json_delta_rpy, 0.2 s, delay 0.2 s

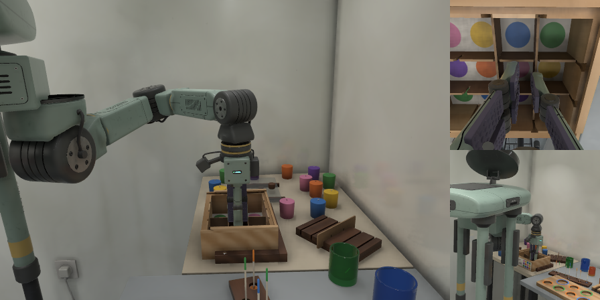R 568 -81 60, 0 0 -100, -40 -92 0, 13. Base. Camera 301 -653 386, 37 89 -26, 92 -40 -4

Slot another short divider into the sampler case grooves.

{"arm": {"position": {"x": 0.2, "y": -0.2, "z": 16.9}}}
